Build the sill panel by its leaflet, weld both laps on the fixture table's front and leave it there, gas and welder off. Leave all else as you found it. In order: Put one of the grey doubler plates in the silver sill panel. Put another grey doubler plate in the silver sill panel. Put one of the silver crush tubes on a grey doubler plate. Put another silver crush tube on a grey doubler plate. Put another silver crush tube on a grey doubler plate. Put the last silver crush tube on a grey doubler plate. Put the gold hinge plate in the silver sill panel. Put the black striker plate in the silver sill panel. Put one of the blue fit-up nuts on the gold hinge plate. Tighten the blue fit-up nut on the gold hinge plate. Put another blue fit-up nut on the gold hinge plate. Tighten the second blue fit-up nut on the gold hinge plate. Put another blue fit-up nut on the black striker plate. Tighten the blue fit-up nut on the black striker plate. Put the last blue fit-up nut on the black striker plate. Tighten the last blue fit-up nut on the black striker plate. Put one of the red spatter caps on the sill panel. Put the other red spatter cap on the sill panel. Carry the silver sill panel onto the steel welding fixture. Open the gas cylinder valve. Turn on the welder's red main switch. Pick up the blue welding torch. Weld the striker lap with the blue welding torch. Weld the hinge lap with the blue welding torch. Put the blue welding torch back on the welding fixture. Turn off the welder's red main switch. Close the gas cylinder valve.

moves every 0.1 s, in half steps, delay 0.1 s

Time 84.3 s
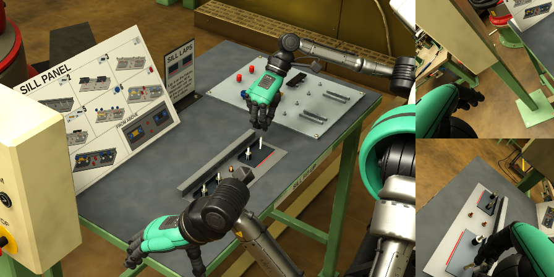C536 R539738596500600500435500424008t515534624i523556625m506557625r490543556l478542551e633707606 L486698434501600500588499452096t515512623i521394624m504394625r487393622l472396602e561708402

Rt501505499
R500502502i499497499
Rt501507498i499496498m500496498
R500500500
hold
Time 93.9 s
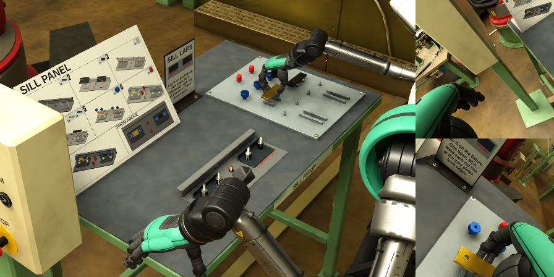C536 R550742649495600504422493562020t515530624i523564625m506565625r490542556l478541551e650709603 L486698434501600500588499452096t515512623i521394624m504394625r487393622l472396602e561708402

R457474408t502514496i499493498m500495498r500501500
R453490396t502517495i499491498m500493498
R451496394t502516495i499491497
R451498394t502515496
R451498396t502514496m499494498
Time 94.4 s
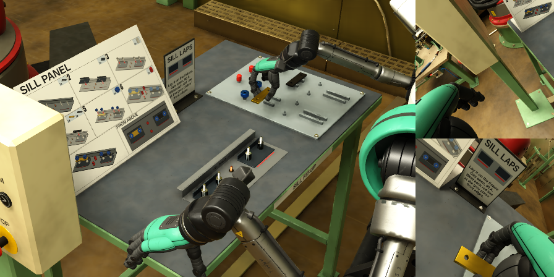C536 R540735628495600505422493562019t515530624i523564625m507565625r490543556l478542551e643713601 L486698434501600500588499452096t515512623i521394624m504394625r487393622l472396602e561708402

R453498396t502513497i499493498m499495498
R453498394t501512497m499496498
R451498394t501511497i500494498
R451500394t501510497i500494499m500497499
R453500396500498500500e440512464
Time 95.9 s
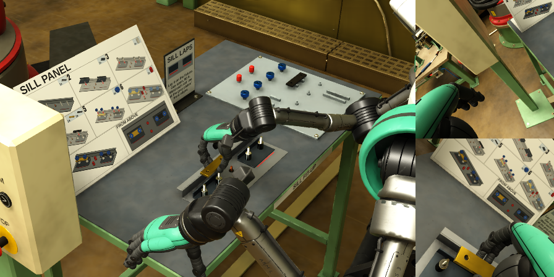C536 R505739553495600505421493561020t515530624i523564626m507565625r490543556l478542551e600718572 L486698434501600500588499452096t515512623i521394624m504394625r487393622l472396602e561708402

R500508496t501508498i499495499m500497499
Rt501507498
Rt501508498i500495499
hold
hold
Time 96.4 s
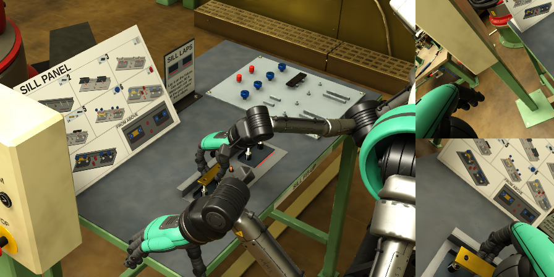C536 R504741550495600504421493561020t515530624i523564626m507565625r490543556l478542551e600719570 L486698434501600500588499452096t515512623i521394624m504394625r487393622l472396602e561708402

R500502502500502500500t501507499i499496499m499498499l500500501
R500508502500504498500
R500510500t502506499r500500501l501499501
R500512498l501499501
R500514498t501505499i500497499m500499500r500499502l501499501
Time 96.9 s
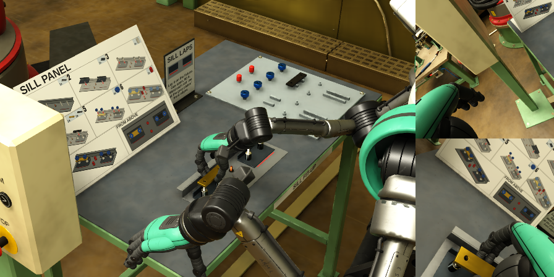C536 R504743551496600504422494563021t515529625i523564626m506565625r490543556l478542551e600719570 L486698434501600500588499452096t515512623i521394624m504394625r487393622l472396602e561708402

R502520500t500504499l501499502
R502522500r500499502
R500520500r500499502l500500502
R500510500
R500502500l500500501
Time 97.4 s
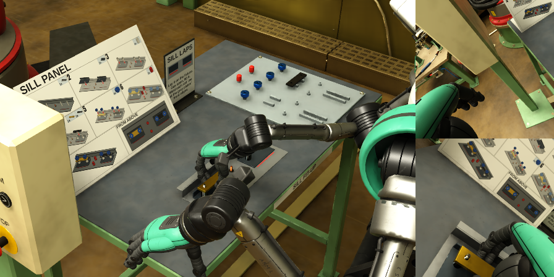C536 R504748551496600504422494562021t515529625i524564626m506566625r490541559l479540554e601720569 L486698434501600500588499452096t515512623i521394624m504394625r487393622l472396602e561708402

Rt501506498
hold
Rm500498499r500501499l501500499
Rt500503500i500498500m500499500
Rt500500501i500499500m500500501r500499500l500500501
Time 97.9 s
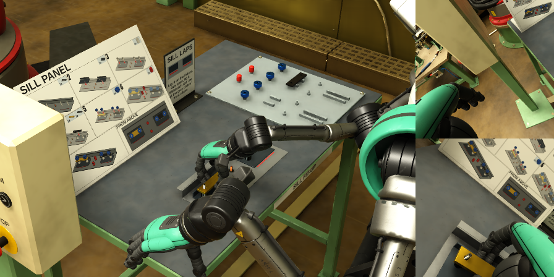C536 R504748550495600504422494562021t515529624i524564626m506566625r490541560l478540555e601720569 L486698434501600500588499452096t515512623i521394624m504394625r487393622l472396602e561708402

R500502500t500499500i500501500m500501500r500499501l500500501
Rt500499500i500502500m500502500
Rt500498500i500503500m500503500
Rt500497500i500504500m500504500
Ri500505500
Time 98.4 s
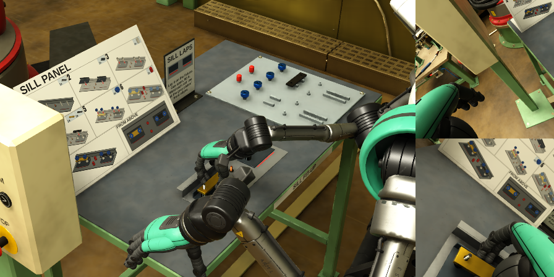C536 R504748550495600505422493562024t515527625i524565625m506567626r490541560l478540555e601720569 L486698434501600500588499452096t515512623i521394624m504394625r487393622l472396602e561708402

Ri500505500m500504500
Ri500505500
Ri500501500
R500490500i500499500
R500472500
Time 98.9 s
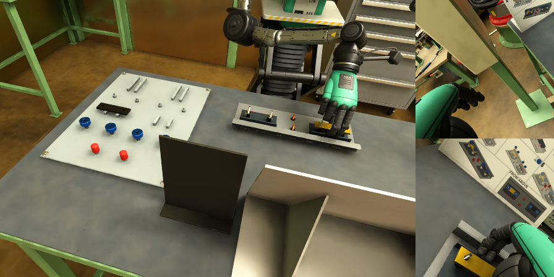C544 R587609379498600494473494404031t515524625i524571625m506570625r490541560l478540555e532581461 L701559407499600501510499599096t515512623i521394624m504394625r487393622l472396602e701568489

R489450500t500497500i500502500m500502500r500500502l500500502
R469434502i500502500m500501500r500499503l500499503
R438440504r500499504e454494496
R406462508m500499500r500500502l501499502e429500514
R384486508r500500502e416504530
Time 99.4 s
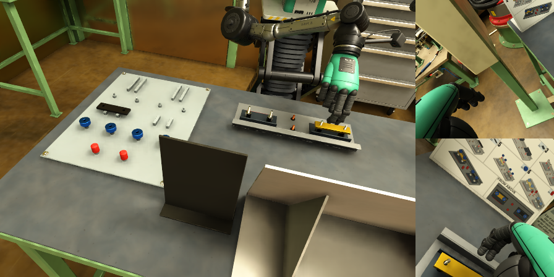C544 R581597379498600494473493404036t515522625i524572625m506573625r490540564l478539558e528579459 L702559407499600501510499599096t515512623i521394624m504394625r487393622l472396602e701568489

R379496510l500500501e413504542
R379500510l500500501e414500545
R379500510500500500500r500500501
R379500510
R379500510
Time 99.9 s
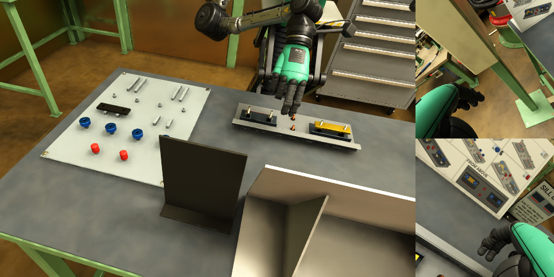C544 R552596382498600494473493404035t515522625i524572625m506572625r490540566l479539559e507580469 L701559407499600501510499599096t515512623i521394624m504394625r487393622l472396602e701569489

R379500510
R379500510500500500500
R379500510e430466553
R379500510500498500500
R377500509
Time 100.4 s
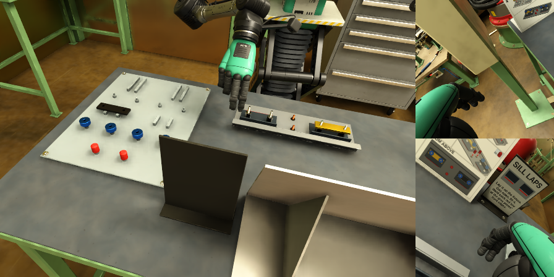C544 R521596384498600494474493404035t515522625i524572625m506572625r490540566l479539559e489575483 L701559407499600501510499599096t515512623i521394624m504394625r487393622l472396602e701569489

R377500509
R379500510
R379500510
R379500510
R379500510
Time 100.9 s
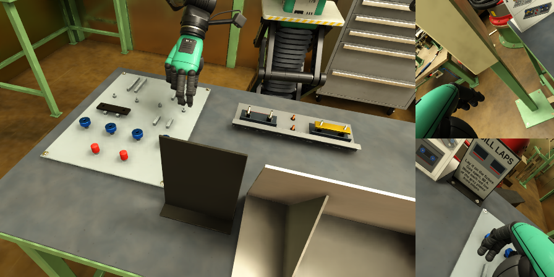C544 R491596387498600494475493404035t515522625i524572625m506572625r490540566l479539559e477565495 L701559407499600501510499599096t515512623i521394624m504394625r487393622l472396602e701568489

R379500510
R379500510
R381504511
R383510510
R398522510
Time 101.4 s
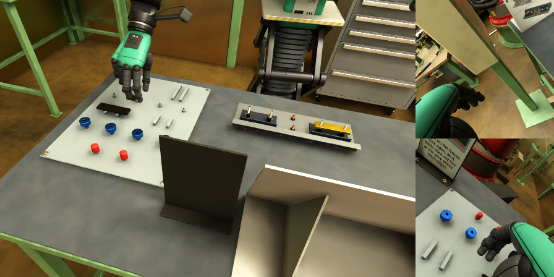C544 R460596389498600494474493404035t515522625i524572625m506572625r490540566l479539559e471557500 L701559407499600501510499599096t515512623i521394624m504394625r487393622l472396602e701568489

R422530506
R453530504
R480516502
R496504500
hold
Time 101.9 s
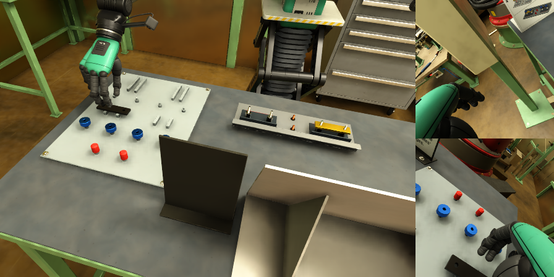C544 R443602391498600494474494404035t515522625i524572625m506572625r490540566l479539559e471556499 L701559407499600501510499599096t515512623i521394624m504394625r487393622l472396602e701568489

hold
hold
R500512500
R498526499
R498532499
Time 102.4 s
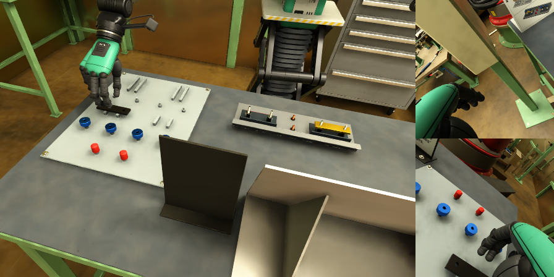C544 R443603391498600494474493404035t515522625i524572625m506572625r490540566l479539559e471557499 L701559407499600501510499599096t515512623i521394624m504394625r487393622l472396602e701568489

R500528500t500504500i500498500m500497500
R499526502t500505499m500498500
R499524502t501516497i499493499m500493498r500501498l500501498
R500516500t500501500i500499500m500499500r500501500l501500500
Rt501508498i500496499m500496499r500500499l500500499
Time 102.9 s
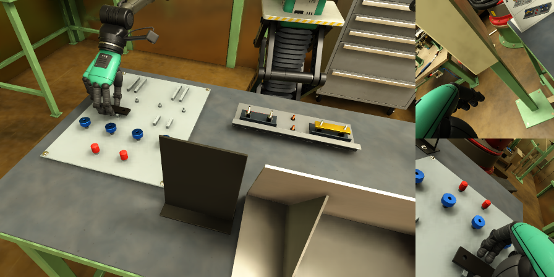C544 R443610391498600494474493404022t515531623i523568625m506567624r490541565l478539558e472559498 L701559407499600501510499599096t515512623i521394624m504394625r487393622l472396602e701568489

Rt500494501i501501501m500501501r500500501l500500501
Rt500496501i500499501
Rt500503500i500499500m500498500
Rt502520494i499491497m500491497r500500498l500500498
Rt503531488i498485495m500485494r500500497l501500497
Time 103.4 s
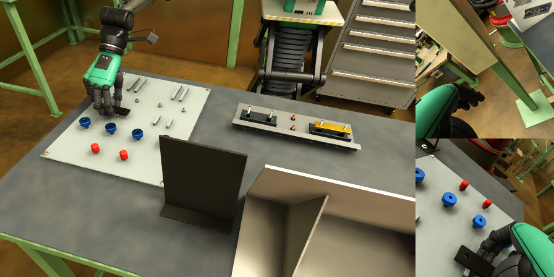C544 R443611391498600494474493404022t515530624i524567625m506567625r490541566l478539559e473560498 L701559407499600501510499599096t515512623i521394624m504394625r487393622l472396602e701568489

Rt503529488i498484495m499484494
Rt502527489i498485495m499485494r500500497l501501498
Rt502526490i498486496m499486495r500500497l501500498
Rt502523491i499488496m500488495l500500498
Rt502521493i499490497m500490496r500500497l500500498
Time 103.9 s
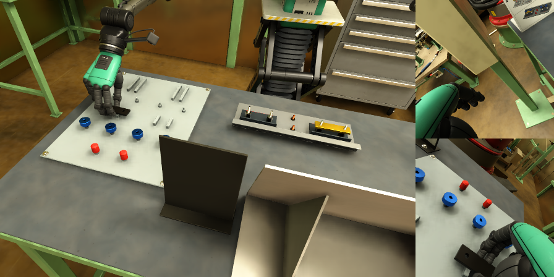C544 R443611391498600494474493404018t515532624i523565625m506565625r490540561l479540555e473560498 L701559407499600501510499599096t515512623i521394624m504394625r487393622l472396602e701568489

Rt501517494i499492498m499491497l500500498
Rt501515495i499493498m499492497r500501497l500501498
Rt501513496i499494498m499493497l500501498
R500490500t501512497m500494498
R500474500r499501499l500501499
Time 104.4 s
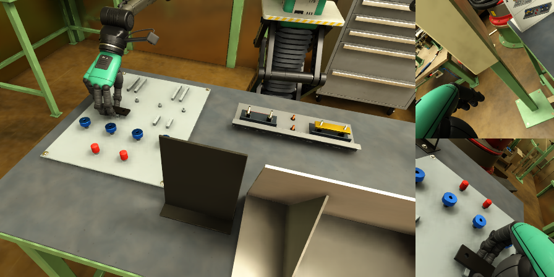C544 R443611391498600494474493404019t515531624i523566625m506565625r491541557l479541552e473560498 L701559407499600501510499599096t515512623i521394624m504394625r487393622l472396602e701568489

R504452500t501515495m500493497
R514432502r499501499
R539430501i499493498m499492497r500501499
R574450500t501516495i499492498m499491497
R602474499t501518494i499491498m500490497
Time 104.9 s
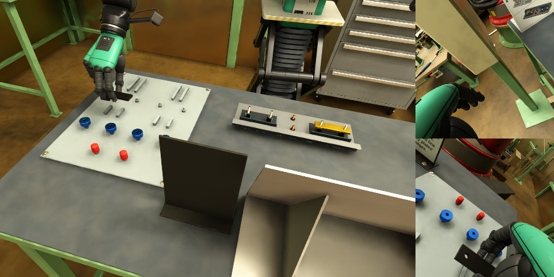C544 R448598391498600493474493404019t515531624i523566625m506565625r490542556l478542551e470556500 L701558407499600501510499599096t515512623i521394624m504394625r487393622l472396602e701568489

R613490499t501519494
R615498500t501518494
R614500502t501517495
R615498500t501515495i500493498m499492496
R615498500t501514496m499493497
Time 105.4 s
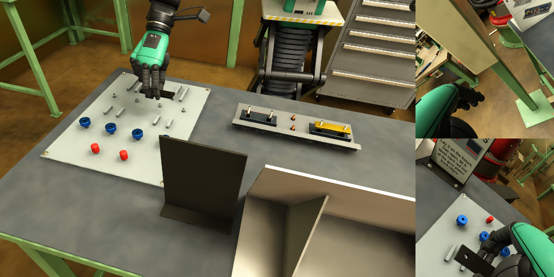C544 R476596391498600493474493404019t515531624i523565625m507565625r490543556l478542551e472559502 L701559407499600501510499599096t515512623i521394624m504394625r487393622l472396602e701568489

R615500500t501512497i499495499
R615498500i499495499m500494498
R616498498
R615498500t500511497
R615500500t500510497i500496499m500495498
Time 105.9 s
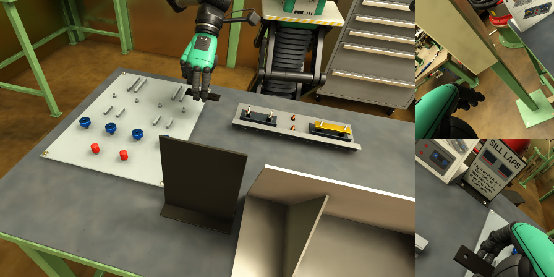C544 R505596391498600493474493404020t515531624i524566625m506565625r490543556l478542551e478567495 L701559407499600501510499599096t515512623i521394624m504394625r487393622l472396602e701568489

R615498500t500509497
R613502499
R608510500501498498500i499497499
R595522501t501511497i499496499
R574530500t501513497i499495499m499494498
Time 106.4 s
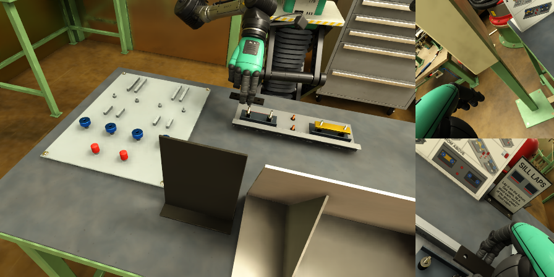C544 R533597391498600494475494403020t515531624i524566625m507565625r490543556l478542551e491577484 L701559407499600501510499599096t515512623i521394624m504394625r487393622l472396602e701568489

R546528499t501514496i499494499m499493498
R522518500i499493498
R504508502t501512496i499494498
Rt501510497m500494498
Ri500496499m500495498
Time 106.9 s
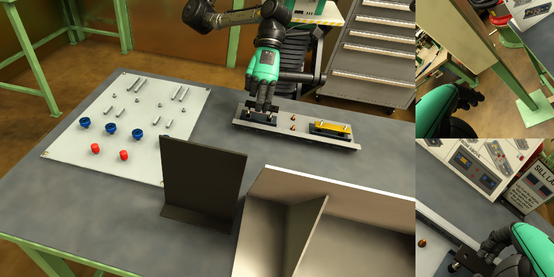C544 R541602391499600494475494403020t515531624i523566625m506565625r490543556l478542551e497581482 L701559407499600501510499599096t515512623i521394624m504394625r487393622l472396602e701568489

hold
Rt501511497i500495499m500494498
R500500500499500502500
R501504503498498504500
R503506503500498504500
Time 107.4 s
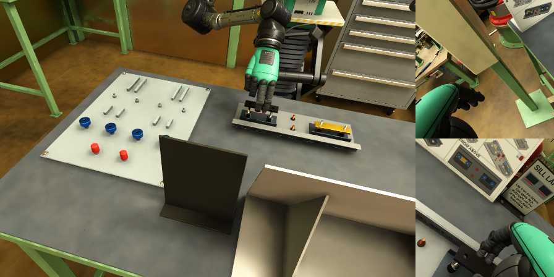C544 R541602391498600494475493403020t515531624i524566625m506565625r490543556l478542551e497581482 L701559407499600501510499599096t515512623i521394624m504394625r487393622l472396602e701568489

R501508503
R500510500
R499516502t501510497i499496499m499495498
R499520502
R500522500
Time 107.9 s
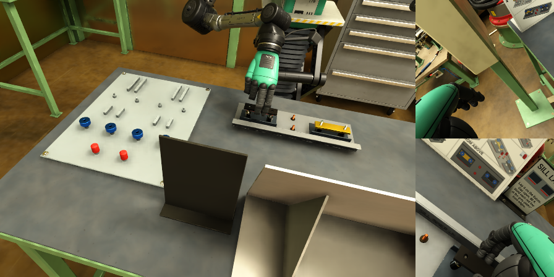C544 R541606391496600494476493403020t515531624i524566625m506565625r490543556l478542551e497581483 L701559407499600501510499599096t515512623i521394624m504394625r487393622l472396602e701568489

R500520500e494498504
Rt501512497i500495499m500494498
hold
R500502500i499494499
Rm500493497
Rt501511497m500494498
Rt501506499i500497499m500497499
Rt500501500i501500500m500500501
Rt500499500i500501500m500501500
Rt500499500i500502500m500502500
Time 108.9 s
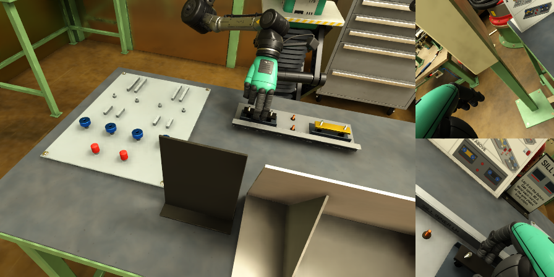C544 R541609391497600494476493403021t515530624i524567626m506566626r490543556l478542551e497581484 L701559407499600501510499599096t515512623i521394624m504394625r487393622l472396602e701568489

Rt500498500i500502500m500502500
Rt500497500i500503500m500503500
Ri500504500
Ri500504500
hold
Ri500499500
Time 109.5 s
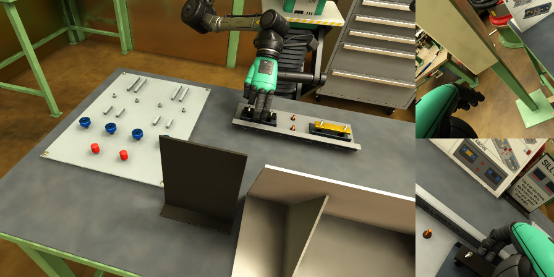C544 R541609391497600494476493403029t515526624i524571625m506569625r490543556l478542551e497581484 L701559407499600501510499599096t515512623i521394624m504394625r487393622l472396602e701568489

R500490500
R500474500
R491454496500496500500t500496500i500502500m500502500r500498502l500499502
R477438488502490501500i500502500r500498506l500499503
R452440476503484499500r500500505l501497504
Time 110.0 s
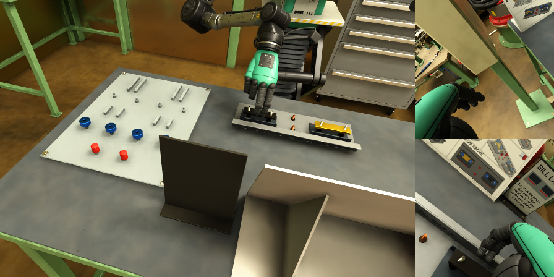C544 R540603391496600494478493403032t515524624i524571625m506571626r490541557l478541552e496580483 L701559407499600501510499599096t515512623i521394624m504394625r487393622l472396602e701568489

R424460464503480499500m500501500r500500503l501499505
R402484455503480499500t500499500r500500502
R395494450503480499500r500500502l500500503
R395498450503480497500r500500502
R395498450503480497500r500500502
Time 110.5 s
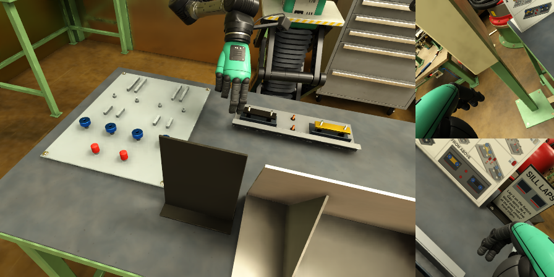C544 R517596379498600497496497400035t515522624i524572625m506572626r490541563l479539559e485570481 L701559407499600501510499599096t515512623i521394624m504394625r487393622l472396602e701568489

R395498450503480499500r500500502l500500501
R395500450503482499500
R397502451503482499500r500499501
R400508450501482498500r500499501
R412516457500484500500
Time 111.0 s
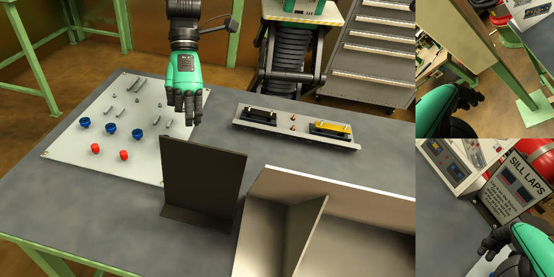C544 R493596368500600500511500401035t515522624i524572625m506572626r490540566l478539559e482564476 L701559407499600501510499599096t515512623i521394624m504394625r487393622l472396602e701569489

R431524467500488500500
R456522480
R480512490
R494504498499500502500
hold
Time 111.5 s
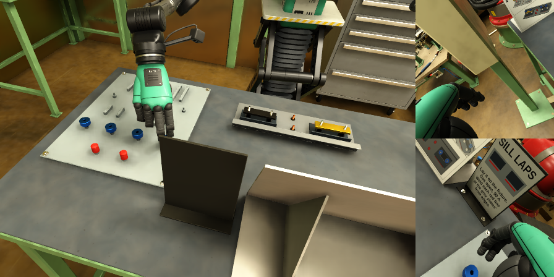C544 R480600362501600500518500402035t515522624i524572625m506572626r490540566l478539559e484561468 L701559407499600501510499599096t515512623i521394624m504394625r487393622l472396602e701569489

hold
hold
R500498500e485484505
Re474468506
Re469460507
Re474460504
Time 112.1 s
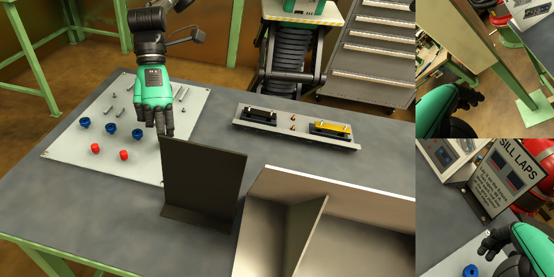C544 R480600362500600500518500402035t515522624i524572625m506572626r490540566l478539559e482558469 L701559407499600501510499599096t515512623i521394624m504394625r487393622l472396602e701569489

Re475462503
Re478460502
R502500501e481462499
Re486462498
Re488468497
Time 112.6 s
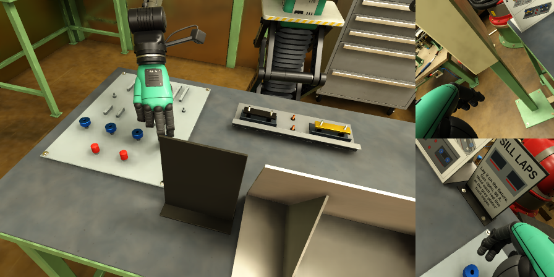C544 R480600362500600500518500402035t515522624i524572625m506572626r490540566l478539559e476548469 L701559407499600501510499599096t515512623i521394624m504394625r487393622l472396602e701568489

hold
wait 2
R500500500
hold
hold
R500508500
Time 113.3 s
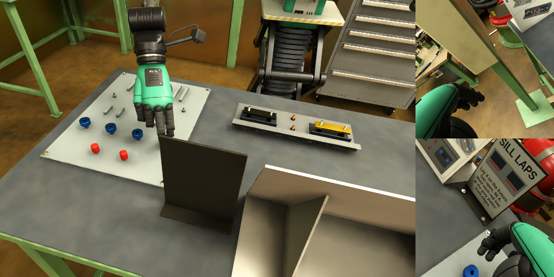C544 R480600362500600500518500402035t515522624i524572625m506572626r490540566l478539559e474544469 L701559407499600501510499599096t515512623i521394624m504394625r487393622l472396602e701568489

R497522501
R497530501
R497530501t500501500i500498500m500498500
R499528502t500502500i500499500m500499500
R499526502t501506499i500497499m500497499r500500499l501500499
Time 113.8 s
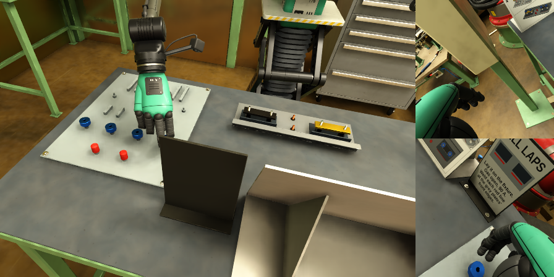C544 R480606362500600500518500402034t515522624i524571625m506571626r490540566l478539559e475546469 L701559407499600501510499599096t515512623i521394624m504394625r487393622l472396602e701568489

R500518500t500503500i500497500m500497500r500501500l501500500
Rt500502500i500498500m500498500
R500502500t500498500i500501500r500500501
Rt500501500i500499500m500499500
Rt500499500i500500501
Rt500504500i500496500m500495500
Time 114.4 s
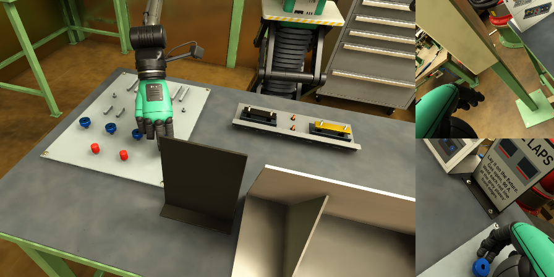C544 R480609362500600500518500402028t515526624i524569625m506568625r490540566l479539559e476547468 L701559407499600501510499599096t515512623i521394624m504394625r487393622l472396602e701568489

Ri500494500m500495500
hold
Rt500499500i500499500m500499500
Rt500504499i499499499m500498499r500500499l500500499
Rt500508498i499497499m500496498r500500497l500500497
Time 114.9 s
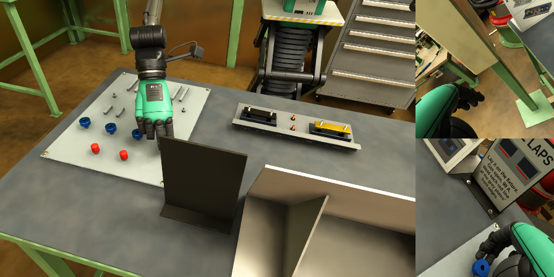C544 R480609362500600500518500402021t515528624i524564626m506564626r490540566l479539559e476547468 L701559407499600501510499599096t515512623i521394624m504394625r487393622l472396602e701568489

Rt500507498
Rt500507499i500496499m500496499r500500497l501500497
Rr500500497
Rm500495499r500500497l501501498
Rt501508498i499495499m500494498r500500497l500500498
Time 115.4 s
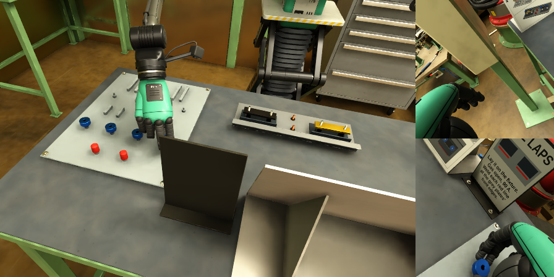C544 R480609362500600500518500402019t515530624i524563625m506563625r490540562l479539555e476547468 L701559407499600501510499599096t515512623i521394624m504394625r487393622l472396602e701568489

Rt501509498r500500497l500500498
R500494500l500500498
R500480500r500501498l500501498
R502464501500494500500m500494498
R507452503500482500500t500510498r499501498l500501499
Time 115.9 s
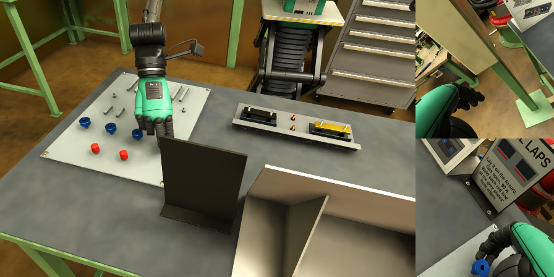C544 R480607362500600500518500402018t515529624i524563625m506563625r491540558l479540552e476547468 L701559407499600501510499599096t515512623i521394624m504394625r487393622l472396602e701568489

R516448502500470500500t500510497r499501499l500501499
R533452503500464500500
R556464506500462500500e501490492
R578478511500462500500r500501499e501494492
R592490512500462500500t501511497e506500490
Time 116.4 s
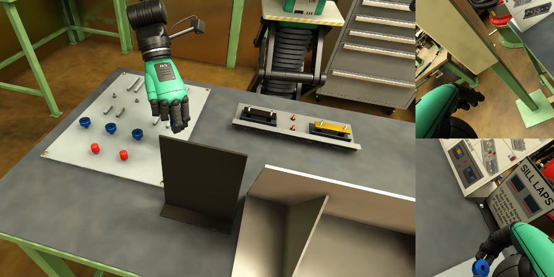C544 R488596363500600500544500410018t515530624i524563625m506563626r490541557l478541551e475544468 L701559407499600501510499599096t515512623i521394624m504394625r487393622l472396602e701568489

R600498514501460498500i499495498r500502499
R603498513501460498500
R602500514500462500500
R602500514500462500500
R600500514500462500500
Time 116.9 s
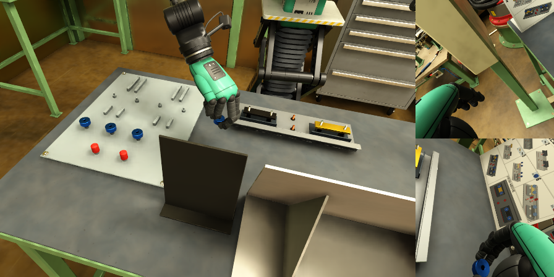C544 R513596367499600500571500430018t515530624i524563625m506563626r490543556l478541551e478545464 L701559407499600501510499599096t515512623i521394624m504394625r487393622l472396602e701568489

R603498513501462498500
R603498513501462498500
R602498514500460500500e535504463
R600500514500460500500
R600498514500462500500
